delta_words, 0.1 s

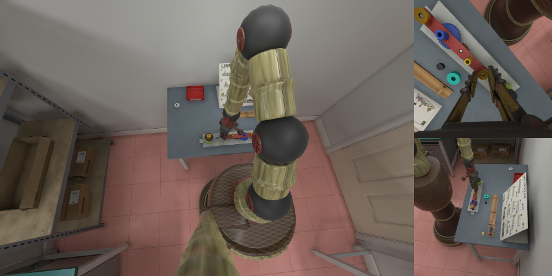R 114 946 383, 0 100 1, -60 1 -80, 25. Camera 1023, 0 93 36, 100 0 0

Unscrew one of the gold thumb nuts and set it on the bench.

R up 1 ccw 29 tipright 1 close 10
